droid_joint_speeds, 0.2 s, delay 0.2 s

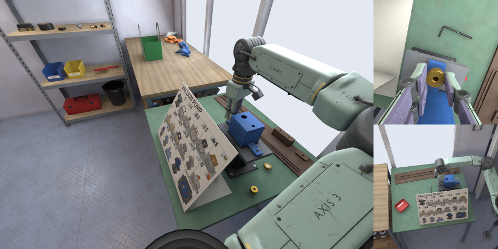R joints 68 114 -88 89 -66 92 166, 728 -187 198, -1 0 -100, 59 -81 0, 24. Torso joints 609. Base. Head 0 42. Camera 240 0 586, 74 0 -67, 0 -100 0

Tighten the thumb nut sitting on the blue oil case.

[0.00, 0.00, 0.00, 0.00, 0.00, 0.00, 0.01, 0.68, 0.000, 0.000, 0.000, 0.00, 0.00, 0.00]
